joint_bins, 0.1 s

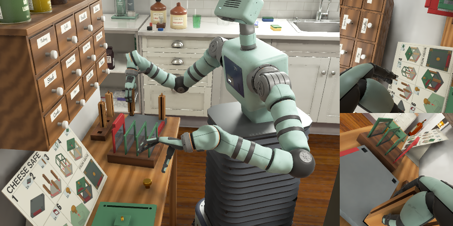R joints 37 30 17 96 108 -135 4, 518 -308 860, -1 -1 -100, 50 86 -2, 22, tips 13 23 104, 17 56 105, 4 57 105. L joints 9 61 4 122 48 -40 6, 543 351 939, 69 16 -71, -64 58 -50, 81, tips 13 10 103, 18 -89 104, 3 -90 105. Torso joints 193. Base. Camera 712 1263 1583, -22 -86 -45, -97 24 0

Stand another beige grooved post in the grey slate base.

127 127 129 127 126 129 125 21 128 128 128 128 128 128 128 128 128 128 128 128 128 128 128 128 255 128 128 128 128 128 128 128 128 128 128 128 128 128
